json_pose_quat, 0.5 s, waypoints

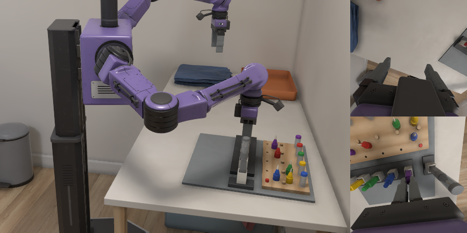R 494 -339 934, 0 1 -100, -31 -95 -1, 10. L 501 241 1102, 0 0 -100, 0 -100 0, 94. Base. Camera 115 -1522 1506, 11 92 -38, 99 -11 4
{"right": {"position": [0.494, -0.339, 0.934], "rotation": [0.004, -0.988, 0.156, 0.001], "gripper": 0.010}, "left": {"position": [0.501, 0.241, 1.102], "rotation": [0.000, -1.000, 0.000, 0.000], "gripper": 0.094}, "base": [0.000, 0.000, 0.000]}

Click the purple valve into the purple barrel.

{"right": {"position": [0.494, -0.339, 0.924], "gripper": 0.000}}
